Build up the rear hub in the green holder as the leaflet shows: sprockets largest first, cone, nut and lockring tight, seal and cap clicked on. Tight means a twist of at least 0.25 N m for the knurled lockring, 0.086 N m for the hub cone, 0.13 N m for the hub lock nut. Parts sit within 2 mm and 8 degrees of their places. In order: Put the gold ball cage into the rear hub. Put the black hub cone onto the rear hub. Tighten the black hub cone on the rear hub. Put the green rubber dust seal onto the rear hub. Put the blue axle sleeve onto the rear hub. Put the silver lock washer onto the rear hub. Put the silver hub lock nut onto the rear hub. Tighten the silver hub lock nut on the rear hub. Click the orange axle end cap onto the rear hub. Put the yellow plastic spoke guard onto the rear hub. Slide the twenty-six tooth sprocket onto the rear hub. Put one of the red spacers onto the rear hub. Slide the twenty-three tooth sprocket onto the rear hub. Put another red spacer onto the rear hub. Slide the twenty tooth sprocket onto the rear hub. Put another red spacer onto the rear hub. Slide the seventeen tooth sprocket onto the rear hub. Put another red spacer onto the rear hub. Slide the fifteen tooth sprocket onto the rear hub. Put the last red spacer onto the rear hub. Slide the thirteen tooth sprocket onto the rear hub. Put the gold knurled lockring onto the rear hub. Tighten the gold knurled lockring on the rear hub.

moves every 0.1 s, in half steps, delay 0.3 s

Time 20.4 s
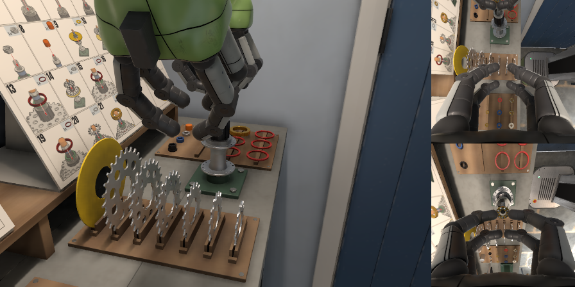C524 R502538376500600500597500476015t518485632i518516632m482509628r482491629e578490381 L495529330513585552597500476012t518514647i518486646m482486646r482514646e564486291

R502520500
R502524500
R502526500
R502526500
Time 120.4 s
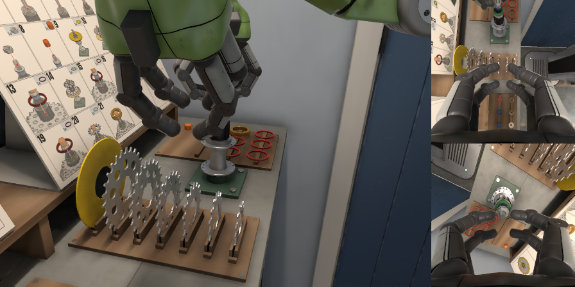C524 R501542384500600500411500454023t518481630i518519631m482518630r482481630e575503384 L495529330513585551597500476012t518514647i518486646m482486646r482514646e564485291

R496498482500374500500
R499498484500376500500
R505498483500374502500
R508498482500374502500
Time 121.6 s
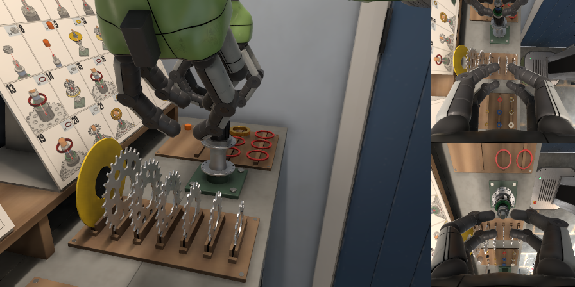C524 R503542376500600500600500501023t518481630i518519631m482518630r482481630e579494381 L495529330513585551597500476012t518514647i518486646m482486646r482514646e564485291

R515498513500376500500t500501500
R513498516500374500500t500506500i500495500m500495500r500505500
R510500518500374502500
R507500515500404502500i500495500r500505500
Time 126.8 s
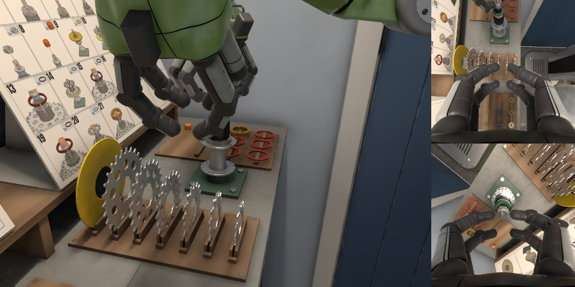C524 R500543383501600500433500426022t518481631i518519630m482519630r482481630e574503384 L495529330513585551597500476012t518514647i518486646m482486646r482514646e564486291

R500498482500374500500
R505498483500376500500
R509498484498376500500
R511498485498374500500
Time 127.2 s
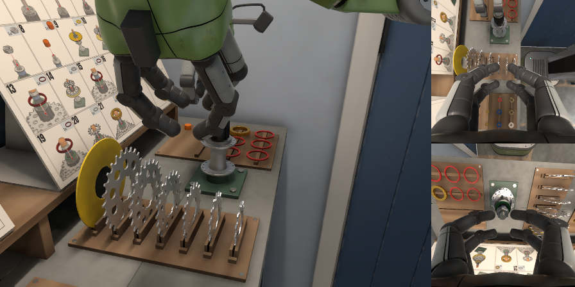C524 R499542380501600501505501400022t518481631i518519630m482519630r482481630e573499382 L495529330513585551597500476012t518514647i518486646m482486646r482514646e564486291

R516500487500374500500
R518500490500374500500
R521498494500374500500
R520498498500374500500
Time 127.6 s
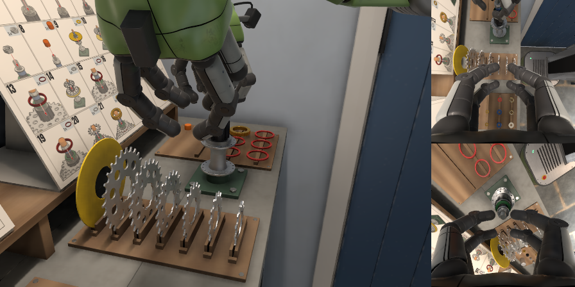C524 R501543377501600500580500440022t518481631i518519630m482519630r482481630e576497381 L495529330513585551597500476012t518514647i518486646m482486646r482514646e564486291

R521498502500374500500
R520498506500374500500
R519500510500376500500
R515500515500374498500t500502500i500499500m500499500r500501500
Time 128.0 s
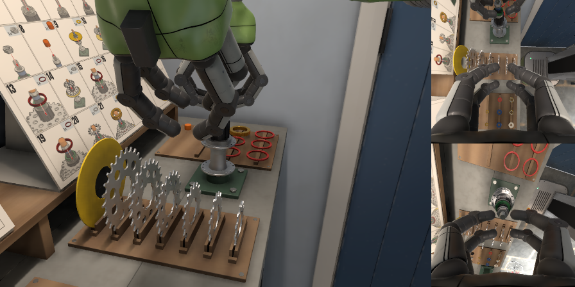C524 R505542376500600501594500535022t518481631i518519630m482519630r482481630e580494381 L495529330513585551597500476012t518514647i518486646m482486646r482514646e564486291

R512498518500374498500t500506500i500495500m500495500r500505500
R510498516500376500500
R507500513500410500500i500495500m500495500r500505500
R504500507500456500500t500498499i500495500m500495500r500505500
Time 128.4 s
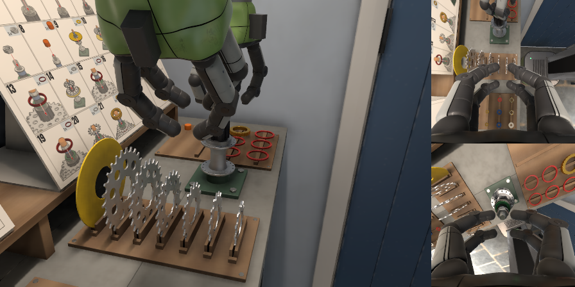C524 R507542378501600500542499591019t518483631i518518630m482518630r482482630e583491382 L496529330513585551597500476012t518514647i518486646m482486646r482514646e564486291

Ri500500501m500495500r500505500
Rt500498500i500501500m500495500r500505500
Ri500501500m500495500r500505500
R502498500m500495500r500505500
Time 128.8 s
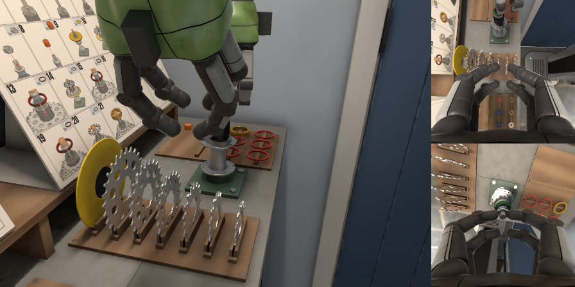C524 R508542380500600500502500600014t518484630i518514631m482512631r482489631e584489383 L496529330513585551597500476012t518514647i518486646m482486646r482514646e564486291

Rm500495500r500505500
Rt500506497i500492496m500494496r500506496
R502498500500504500500t500512494i500484491m500486490r500514490
R501498494500540500500t500505500i500500501m500497499r500502499
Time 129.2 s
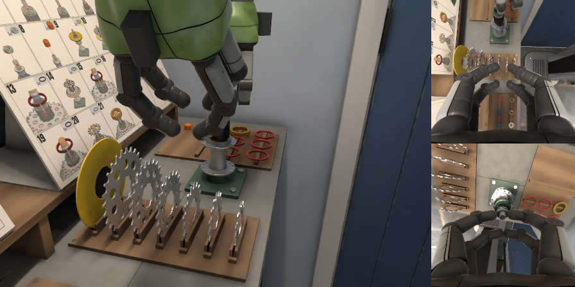C524 R508542380500600500502500600016t518483631i518515631m482507631r482493631e584489383 L495529330513585551597500476012t518514647i518486646m482486646r482514646e564486291

R499500486500588500500t500504499i500495498m500494498r500506498
R495500485500618500500t500504498i500493497m500493497r500507497
R491502486500626500500t500505498i500491496m500492496r500508496
R487502488500626502500m500492495r500509495
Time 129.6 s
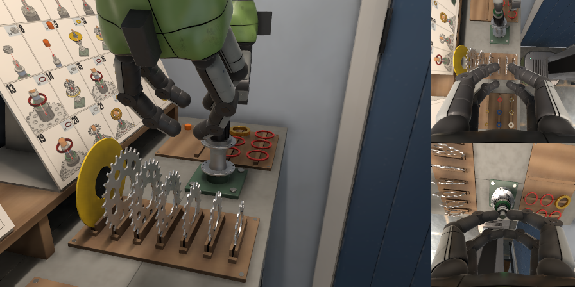C524 R507542378500600500541499591011t518487631i518514631m482506631r482494631e584490382 L496529330513585551597500476012t518514647i518486646m482486646r482514646e564486291

R486502491500626502500t500506497i500490495m500491495
R485502495500626500500i500489494m500490494r500510494
R484502499498626500500
R482502504498626500500t500507496i500488493m500488493r500512493
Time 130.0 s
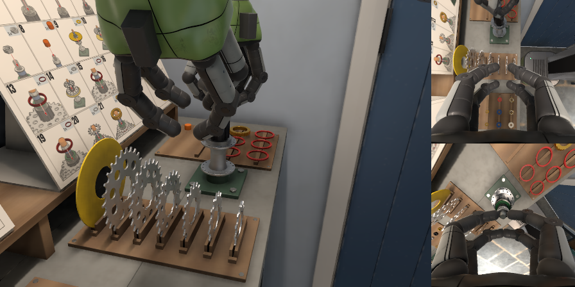C524 R505542376500600501593500537011t518487631i518514631m482506631r482494631e580494381 L496529330513585551597500476012t518514647i518486646m482486646r482514646e564486291

R483502508500626500500
R486502511500626500500t500508495i500486492m500487492r500513492
R489502515500626500500
R492500518500626500500t500509495i500484491m500485491r500515491
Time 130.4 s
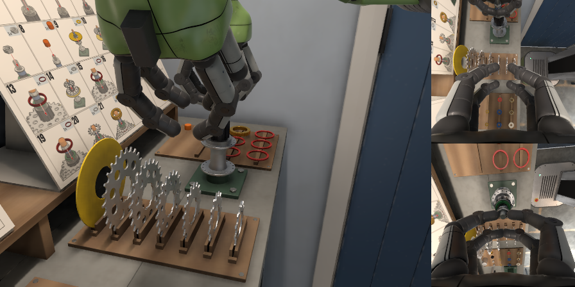C524 R501542376500600500587500451011t518487630i518514631m482506631r482495631e576497381 L496529330512585551597500476012t518514647i518486646m482486646r482514646e564486291

R496500519500626502500
R500500520500626502500t501510494i500483490m500484489r500516489
R504500520500626502500
R508502519500628500500t500511493i500481488m500483487r500517487
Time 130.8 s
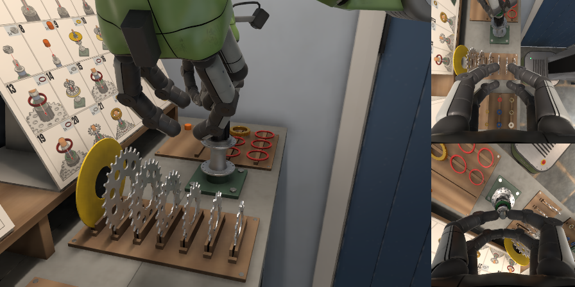C524 R499542379501600500517500401011t518487630i518514631m482506631r482495631e573500382 L495529330513585551597500476012t518514647i518486646m482486646r482514646e564486291

R512502518500626500500
R515500515500626500500t500512492i500480487m500481486r500519486
R519500512500626500500e513506505 Le498502500
R520500508500626500500t500513492i500479486m500480485r500520485
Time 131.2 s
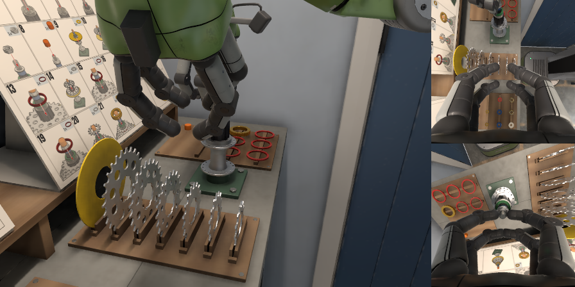C524 R500542383500600500434500425011t518487630i518514631m482506631r482495631e573503384 L496529330513585551597500476012t518514647i518486646m482486646r482514646e564486291

R521500504500626500500
R522500499500626500500t500515491i500478485m500479484r500521484
R520500496502624500500i500477484m500478483r500522483
R515500495502588500500
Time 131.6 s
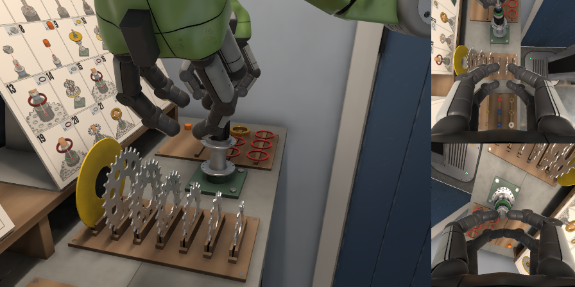C524 R503542384500600500400500503011t518487631i518514631m482506631r482495631e576505384 L495529330513585551597500476012t518514647i518486646m482486646r482514646e564486291

R508500498500540500500
hold
R502502502500502500500
hold
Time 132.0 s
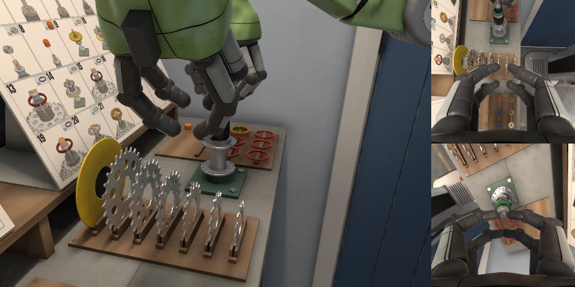C524 R506542384500600500420500560011t519487631i518514631m482506631r482495631e578507384 L496529330513585551597500476012t518514647i518486646m482486646r482514646e564486291

hold
R502500502t499513492i500479487m500481486r500519486
R502498502t500506497i500491495m500491495r500509495
Rt500499500i500500501m500499500r500501500
Ri500501500m500501500r500499500
Rt500498500i500502500m500502500r500498500
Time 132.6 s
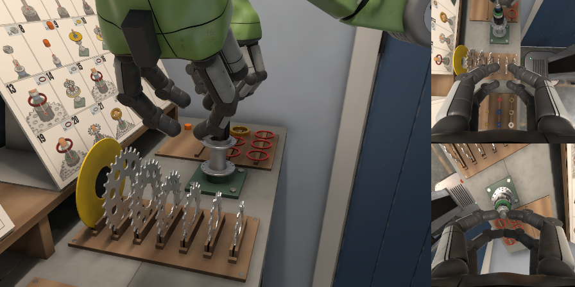C524 R506542384500600500420500561012t519486631i518514631m482506631r482495631e578507384 L495529330513585551597500476012t518514647i518486646m482486646r482514646e564486291

Rt500497500i500504500m500502500r500498500
Rt500495500i500505500m500505500r500495500
Rt500493499i500508499m500512499r500487499
Rt500496499i500505499
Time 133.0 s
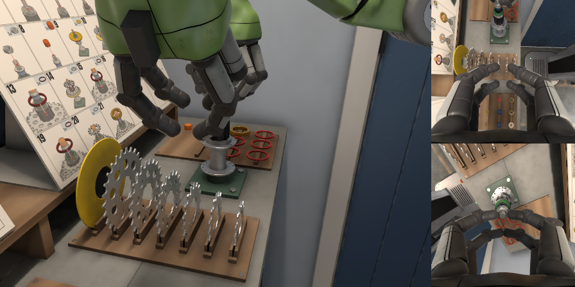C524 R506542384500600500421500561014t519485631i518515631m482508631r482493631e578507384 L495529330513585551597500476012t518514647i518486646m482486646r482514646e564486291

Rt500499499i500501499
Rt500501500i500499500
R502494500r500499500
R499476504
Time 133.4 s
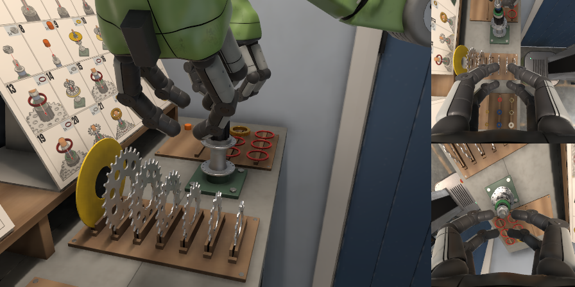C524 R506542384500600500421500561027t519479630i518521630m482519631r482481631e578507384 L495529330513585551597500476012t518514647i518486646m482486646r482514646e564486291

R496456511500498500500
R493458516500486500500
R492472520500472500500
R488486523500454500500
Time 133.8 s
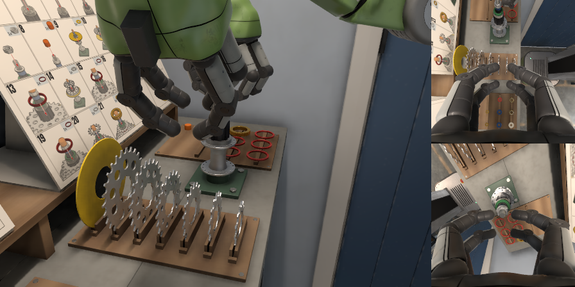C524 R505539384500600500420500561025t519480630i518520630m482520631r482480631e577503384 L495529330513585551597500476012t518514647i518486646m482486646r482514646e564486291

R484492530500442502500
R478498543500434502500
R476502560500428500500
R476512570500422500500
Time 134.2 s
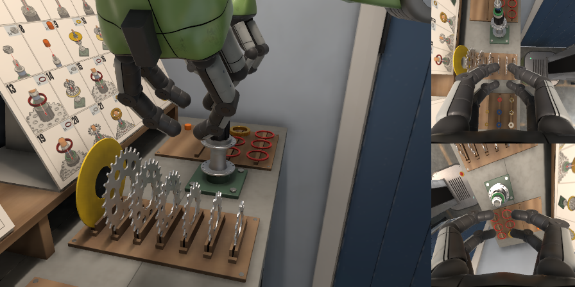C524 R503534389500600500408500540025t519480630i518520630m482520631r482480631e575498386 L496529330513585551597500476012t518514647i518486646m482486646r482514646e564486291

R479522578500422502500
R483534585500426502500
R486540591500432502500
R487544593500432502500
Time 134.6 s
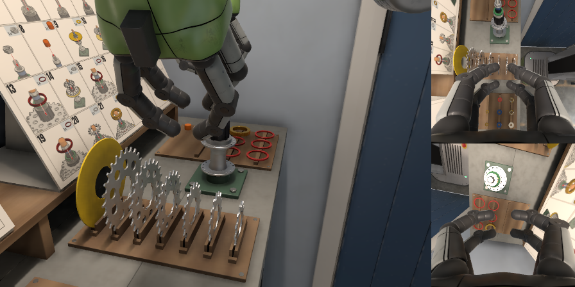C524 R497537403500600500402500482025t519480630i518520630m482520631r482480631e571496391 L495529330513585551597500476012t518514647i518486646m482486646r482514646e564486291

R485546593502432502500
R485552587502428502500
R487560576502426502500
R491576557500432502500
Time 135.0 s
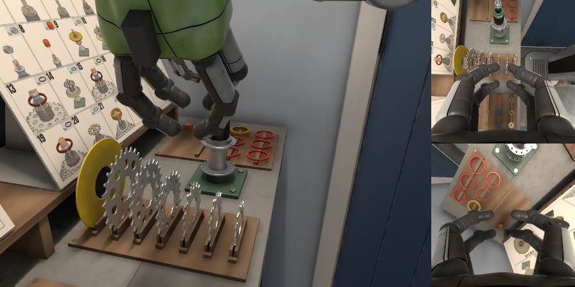C524 R494546422500600499422500438025t519480630i518520630m482520631r482480631e567495399 L495529330512585551597500476012t518514647i518486646m482486646r482514646e564486291

R494588540500442502500
R497582523500454502500
R499564513503464504500
R501534504503478504500
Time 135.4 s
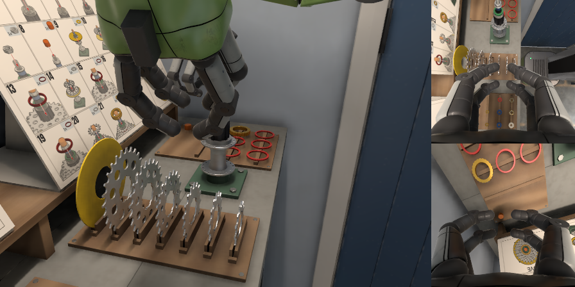C524 R492559434501600499455500411025t519480630i518520630m482520631r482480631e563494406 L495529330512585551597500476012t518514647i518486646m482486646r482514646e564486291

R504512499
hold
hold
R500508498e494512501
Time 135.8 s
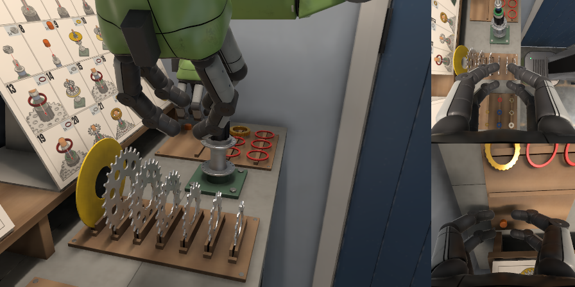C524 R491570436500600500476500403025t519480630i518520630m482520631r482480631e562494407 L495529330513585551597500476012t518514647i518486646m482486646r482514646e564486291

R498520498
R498526500
R498520500t500503500i500497500m500497500r500503500
R504518499t500505500i500495500m500495500r500505500
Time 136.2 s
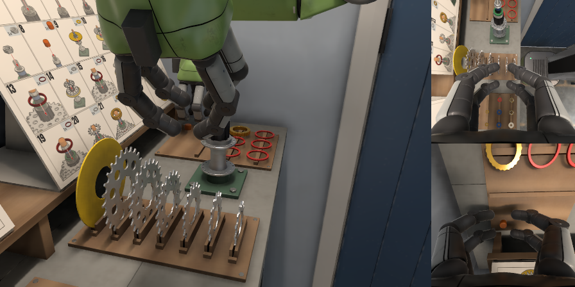C524 R491572436500600500475500403025t519480630i518520630m482520631r482480631e562496407 L496530330513585551597500476012t518514647i518486646m482486646r482514646e564487291

R504510499r500505500
Rt500504500i500495500m500495500r500505500
Ri500495500m500495500r500505500
R502498498t500503500i500495500m500498500r500502500
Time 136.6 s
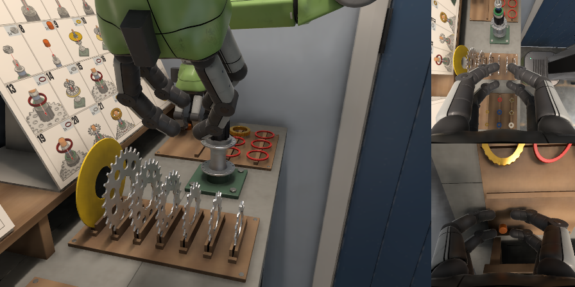C524 R490576436500600500475500403017t519484630i518517630m482516631r482484631e561496407 L495529330513585551597500476012t518514647i518486646m482486646r482514646e564487291

Rt500503500i500495500m500501500r500500499
Rt500504500i500497500r500500499
Rt500499500i500499500m500498499r500502499
Rt499500499i500497498m500494498r500506498
